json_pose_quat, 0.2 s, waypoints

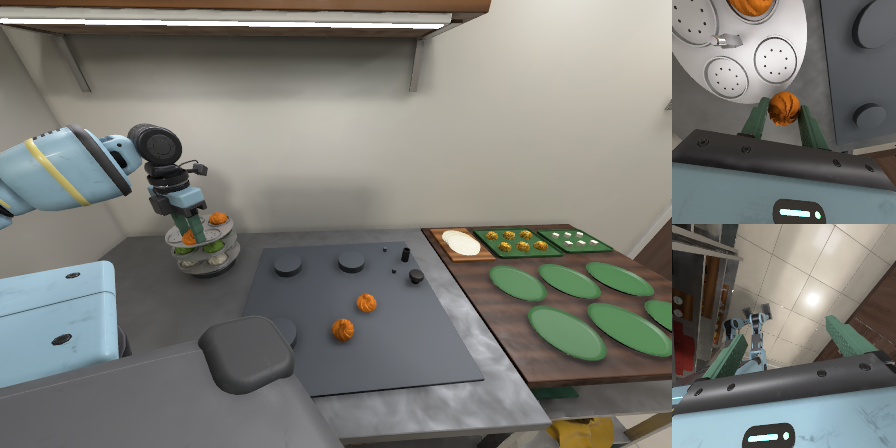R 314 -386 1154, 0 0 -100, 0 -100 0, 110. L 214 626 1011, 1 0 -100, 38 -92 0, 41. Base. Head 49 32. Camera 180 68 1314, 56 64 -52, 75 -66 0
{"right": {"position": [0.314, -0.386, 1.154], "rotation": [0.000, 1.000, 0.000, 0.001], "gripper": 0.110}, "left": {"position": [0.214, 0.626, 1.011], "rotation": [0.000, -0.981, -0.196, -0.003], "gripper": 0.041}, "base": [0.000, 0.000, 0.000], "head": [0.851, 0.551]}

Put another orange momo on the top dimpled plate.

{"right": {"position": [0.314, -0.386, 1.153], "rotation": [0.000, 1.000, 0.000, 0.000]}, "left": {"position": [0.191, 0.671, 1.018], "rotation": [0.003, -0.981, -0.196, -0.004], "gripper": 0.040}}
